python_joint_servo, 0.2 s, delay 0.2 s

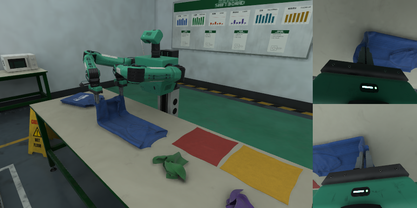R joints 106 29 -106 101 102 -80 -114, 570 -96 985, -1 -1 -100, 5 -100 1, 7. L joints 98 1 -92 114 97 -85 116, 347 -109 987, -1 0 -100, -5 100 0, 2. Torso joints 607. Base. Camera 1148 1065 1459, -67 -64 -37, -70 72 0
right.servo_j([1.850, 0.503, -1.859, 1.759, 1.787, -1.390, -1.989])
right.gripper.move(0.007)
left.servo_j([1.715, 0.026, -1.598, 1.997, 1.695, -1.490, 2.016])
left.gripper.move(0.002)
torso.move(0.607)
base.move(0.000, 0.000, 0.000)

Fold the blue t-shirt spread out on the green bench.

right.servo_j([1.894, 0.390, -1.798, 1.688, 1.860, -1.449, -1.944])
left.servo_j([1.781, 0.160, -1.526, 2.104, 1.793, -1.533, 1.997])
left.gripper.move(0.000)
torso.move(0.608)
